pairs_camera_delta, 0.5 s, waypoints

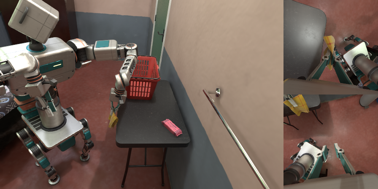R -463 85 891, 12 83 54, 6 54 -84, 30. L -190 123 1150, -29 78 55, -95 -20 -22, 4. Camera 896, 9 -81 -58

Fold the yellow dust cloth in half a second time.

R: position x=+0 y=+0 z=+0 | L: position x=-32 y=+6 z=+3 rotation rx=-0.3 ry=-2.4 rz=+4.0 grip=+2
